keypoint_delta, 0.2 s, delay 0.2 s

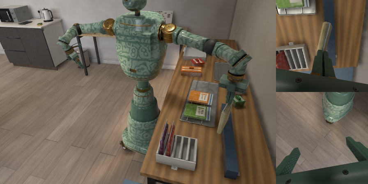R -492 608 1342, 28 94 20, 58 0 -82, 110. L 406 556 724, 0 100 -1, 80 0 -60, 2. Base. Camera 1702, -3 55 83, 100 6 0

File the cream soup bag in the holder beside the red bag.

R500500500 L500498500496501503503501498 B535500486
